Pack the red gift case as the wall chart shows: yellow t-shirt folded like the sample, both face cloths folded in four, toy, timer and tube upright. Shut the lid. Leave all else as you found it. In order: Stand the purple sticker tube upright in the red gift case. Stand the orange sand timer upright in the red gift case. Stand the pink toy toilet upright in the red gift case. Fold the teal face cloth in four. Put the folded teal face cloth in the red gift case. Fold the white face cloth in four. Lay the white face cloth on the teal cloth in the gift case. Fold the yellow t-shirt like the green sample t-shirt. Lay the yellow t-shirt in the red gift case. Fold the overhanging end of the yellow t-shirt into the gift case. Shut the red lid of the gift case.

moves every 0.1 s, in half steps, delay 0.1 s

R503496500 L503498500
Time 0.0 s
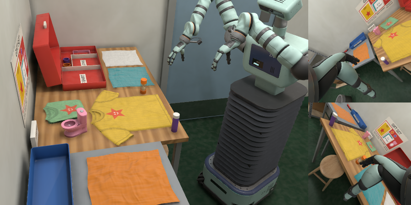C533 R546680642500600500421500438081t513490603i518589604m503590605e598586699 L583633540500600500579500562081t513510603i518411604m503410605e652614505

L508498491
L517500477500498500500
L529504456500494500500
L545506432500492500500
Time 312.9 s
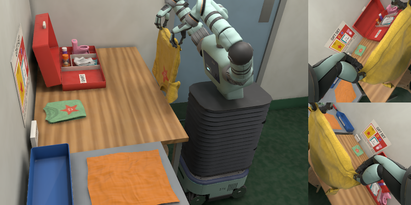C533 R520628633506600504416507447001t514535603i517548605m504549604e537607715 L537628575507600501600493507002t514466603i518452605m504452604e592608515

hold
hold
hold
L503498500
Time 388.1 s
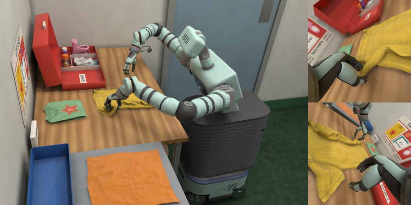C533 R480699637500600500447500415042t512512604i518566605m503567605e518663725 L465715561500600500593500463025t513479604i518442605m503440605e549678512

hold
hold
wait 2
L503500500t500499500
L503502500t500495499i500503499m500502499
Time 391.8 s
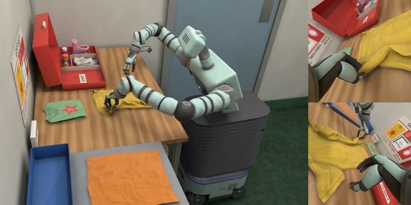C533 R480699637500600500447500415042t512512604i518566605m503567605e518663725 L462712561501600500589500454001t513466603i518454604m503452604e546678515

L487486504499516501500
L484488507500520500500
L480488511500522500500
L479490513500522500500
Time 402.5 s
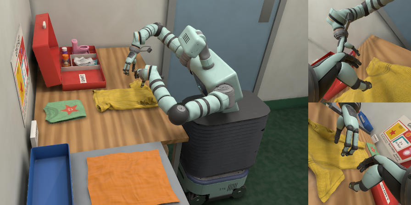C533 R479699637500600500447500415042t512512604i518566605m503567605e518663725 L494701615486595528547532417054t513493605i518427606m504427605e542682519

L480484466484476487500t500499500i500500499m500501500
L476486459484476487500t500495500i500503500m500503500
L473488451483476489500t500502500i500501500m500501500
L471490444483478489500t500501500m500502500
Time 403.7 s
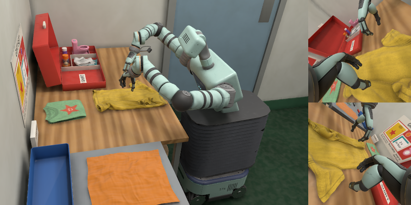C533 R479699637500600500447500415042t512512604i518566605m503567605e518663725 L480698590500600500578500437046t513490605i518431605m503431605e545668520

R494496494499496501500 L508496497501504501500
R484496487500492503500t500501500 L516498493503508503500
R473498479500488503500t501506500i500497500m500498500 L525498489506516503500t500495500i500503500m500502500
R462498471499484504500t500502500i500498500 L534500483507524504500t500498500i500502500
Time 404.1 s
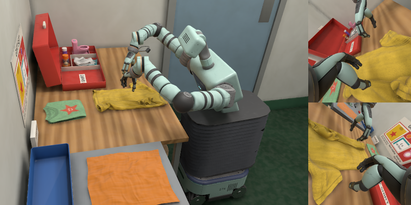C533 R476699634499600500452499412040t512513604i518566605m503566605e515663723 L483698589499600502573502432045t513489605i518432605m504432605e547670517

R456496468500480506500t500504500i500497500 L538500481507530504500t500496500i500503500
R456496468500480506500t500501500m500498500 L540500483509532503500t499500500i500501500m500501500
R457498469500480506500t500504500i500498500e469506455 L537502486510530504500t499500500
R459498471499478507500t500501500m500498500 L534504486510530504500t500501500
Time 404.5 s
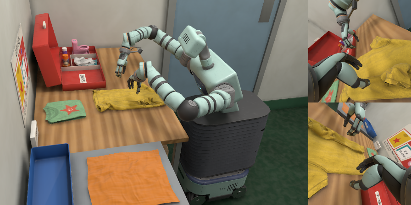C533 R465700627496600500466498406034t513517604i518563605m503564605e508665714 L491699585496600509556510418041t512487605i518434605m504433605e552676509

R460496472500478508500t500503500i500498500 L532504487509530503500t501500500m500501500
R463498475501480507500t500507498i500495499m500497499 L530504490507530504500
R465498476500480506500t500501500i500499500m500499500 L528506494510530504500t500495500i500503500m500502500e506528491
R465498476499480507500t500505499i500497499m500498499 L525508494510530504500t500498500i500502500m500502500e503526494
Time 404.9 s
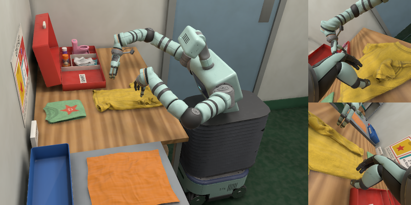C533 R456700621492600499482497402026t513521604i518559605m503561605e502668705 L497700583495599517535517408040t513487605i518435605m504434605e555682506

R466498478499480507500t500498501i500501501m500500501 L523508497507530504500t500496500i500503500e500528497
R469496478500480506500t500503500i500498500m500499500 L520508500507530504500t500500499i500501500m500501500e496528501
R472498480500480506500t500498501i500500501 L517510503507524501500t500501500
R473498482500480506500t500502500i500498500 L516512504504516501500t500501500
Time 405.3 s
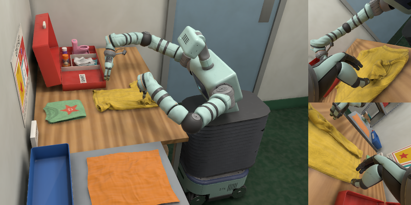C533 R448700616488599497499496400025t513522604i518558605m503561605e498671696 L501703583497597523514523404035t513484604i518437605m504436605e556687505

R474502483500482506500t500506499i500496499m500497500 L517518506501508501500
R477504483500484506500t500499500i500499500m500498500 L516524507
R477508483501486504500t500498500m500498500 L511522506
R479512485501486504500m500498500 L507520504
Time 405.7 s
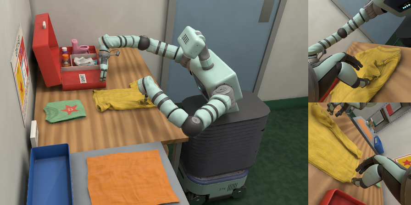C533 R442701612486599495512497401023t513523604i518557605m503559605e496673686 L504708584497597524510524404036t513485604i518437605m504436605e557691504

R480514486503486506500 L504518501
R482516487503486506500t500500501i500499500 L504516501
R483518489501486504500t500504500i500497500 L501512501
R487516490501488504500t500501500i500499500 L501510501
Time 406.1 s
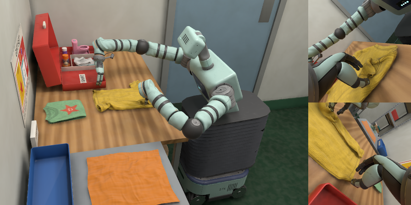C533 R437706609483598495523499403022t513522605i518556605m503557605e494676675 L504712584497597524511524404036t513485604i518437605m504436605e557693504

R493512493501492504500 L501508501
R497506497500494503500i500501500e501516465
R501502501 L501498501
hold
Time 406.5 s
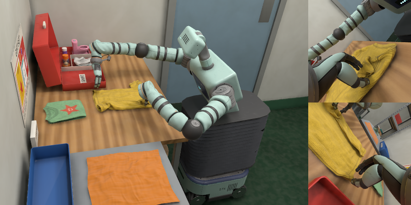C533 R435708608482598494528500404022t513522604i518556605m503557605e494678670 L504714584497597524511524404036t513485604i518437605m504436605e558694504

hold
hold
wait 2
R507496504
hold
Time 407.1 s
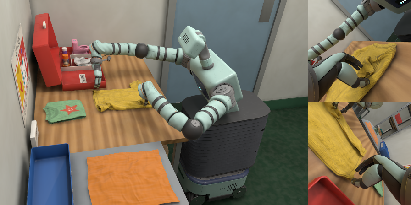C533 R435708608482598495528500404022t513522604i518556605m503557605e494678671 L504714584497597524511524404036t513485604i518437605m504436605e558694504

R506496503
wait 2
R504498501 Lt500498500i500502500m500501500
R504500501 Lt500492499i500505499m500502499
R506502503 Lt501487498i500508499m500504499
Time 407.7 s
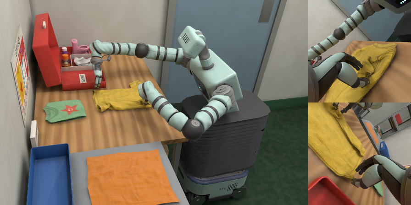C533 R435708608482598495528500404022t513522604i518556605m503557605e494678671 L504714584497597524511524404033t513483604i518439605m504437605e558694504

R506504503 Lt501486497i500509498m500505499
R504506501 Lt501490498i500507499m500505500
R504508501 Lt499502502i500501501m500502501
R504510501 Lm500503501
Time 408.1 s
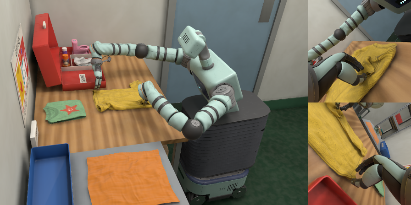C533 R435710608482598495528500404022t513522604i518556605m503557605e494680672 L504714584497597524511524404014t514471603i518447604m504442605e558694504

R504510501 Lt499503502i500501501m500504501
R504510501 Lm500505500
R504510501 Lt500497500i500501500m500501500
R504510501 Lt500492498i500504499m500501499
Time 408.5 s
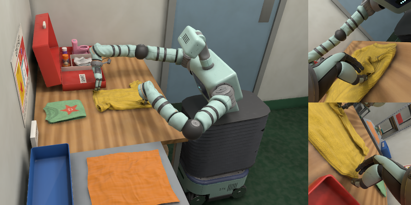C533 R435713608482598495528500404022t513522604i518556605m503557605e494681673 L504714584497597524511524404015t513474605i518447605m504446605e558694504

R504510501 Lt500495500i500504500m500505500
R506508503 Lm500505500
R506508503 Lt500498500i500503500
R504506501 Lt500496500i500504500m500505500
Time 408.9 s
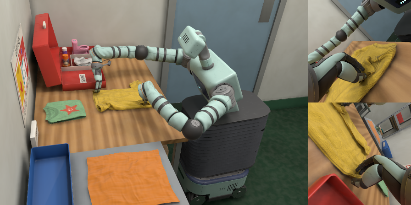C533 R435716608482598495528500404022t513522604i518556605m503557605e494683674 L504714584497597524511524404006t513469604i518451605m504450605e558694504

R504506501 Li500504500m500505500
R504504501 Lt500497500i500504500m500505500
Lt500496500i500505500m500505500
R504498501 Li500505500m500505500
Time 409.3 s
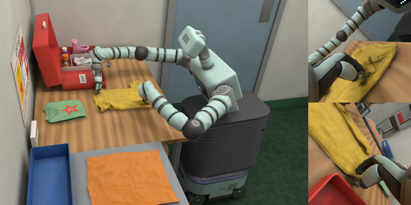C533 R435718608482598495528500404022t513522604i518556605m503557605e494684674 L504714584497597524511524404000t513466604i518455605m504455605e558694504

Lt500496500i500506499m500506500
Lt500494499i500506498m500506499
Lm500502499
Lt501489496i499508497m500503498
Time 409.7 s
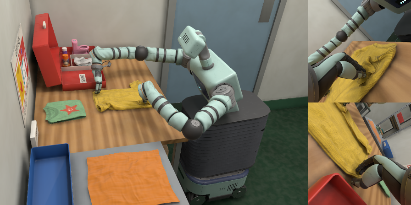C533 R435718608482598495528500404022t513522604i518556605m503557605e494684674 L504714584497597524511524404000t513465605i519458606m503460606e558694504

Lt501484494i498511495m500504497
Lt502484494i498512495
Lt502485494
hold
hold
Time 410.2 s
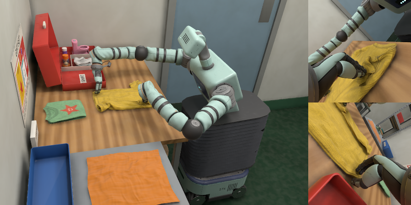C533 R435718608482598495528500404022t513522604i518556605m503557605e494684674 L504714584497597524511524404000t512460604i520462604m503461605e558694504

L501496501497500500500t502488496i496507497
L500496500492500500500t502493498i497504498m501502499
L500496500484500499500t501504500i498496500m500495500
L500494500482500499500t502515501i500486501m500486501
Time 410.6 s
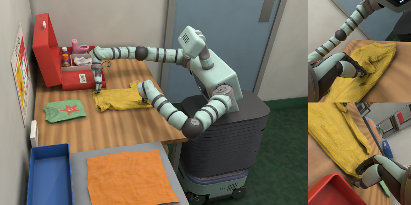C533 R435718608482598495528500404022t513522604i518556605m503557605e494684674 L504713584498598518511518402000t511461604i519461605m503459605e556691505

L501496501487500499500t502521500i500482501m499482500
L503498500t502521501i500480501m499481501
L503502500i499485500m501488500
L503504500
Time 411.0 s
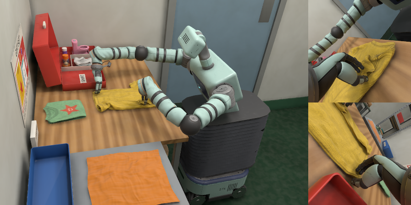C533 R435718608482598495528500404022t513522604i518556605m503557605e494684674 L504714584498599512511512401029t513481605i518441606m502439606e555690506

L501506501t500503500
L501508501
L503506500
L503502500
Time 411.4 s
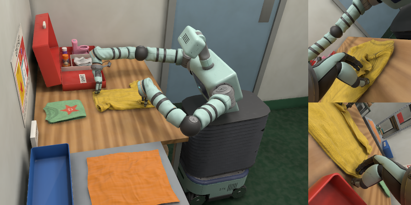C533 R435718608482598495528500404022t513522604i518556605m503557605e494684674 L504716584498599512511513401034t513484605i518437606m504437605e555691506

L501500501
hold
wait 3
Rt500501500i500498500 Lt500496500i500502500m500501500
Rt501506499i500496499m500499500 L503496500t501491498i500506499m500503499
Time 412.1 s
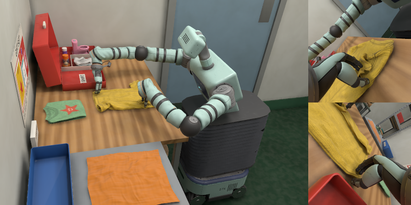C533 R435718608482598495528500404022t513522604i518556605m503557605e494684674 L504716584498599512511513401034t513484605i518437606m504437605e555691506

Rt500501500i500499500m500500501 Lt501486497i500509498m500505499
Rt500506499i500496499m500498500 Lt501487497i500508498m500505499
Rt500500501i500499500
Rt500501500 Lt500494499i500504500m500503500
